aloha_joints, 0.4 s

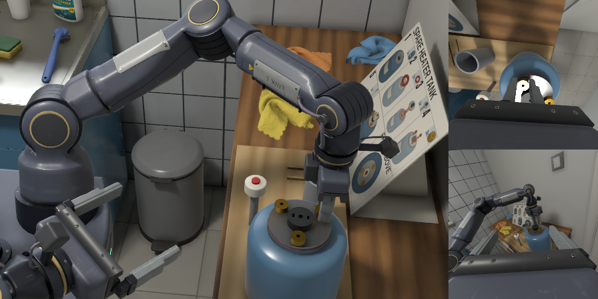R joints 5 -34 -12 143 67 56 81, 300 -138 1173, 63 77 -14, 74 -64 -21, 110. L joints 12 58 58 68 117 -91 45, 567 101 981, -1 1 -100, 1 -100 -1, 25. Torso joints 504. Base. Camera 448 -664 1773, -6 75 -66, 100 10 2
[0.204, 1.020, 1.011, 1.192, 2.050, -1.590, 0.779, 0.22, 0.090, -0.596, -0.215, 2.493, 1.175, 0.972, 1.405, 1.00, 0.504, 0.000, 0.000, 0.000]

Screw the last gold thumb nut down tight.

[0.203, 1.023, 1.017, 1.194, 2.040, -1.589, 0.642, 0.36, 0.090, -0.596, -0.215, 2.494, 1.175, 0.972, 1.405, 1.00, 0.504, 0.000, 0.000, 0.000]
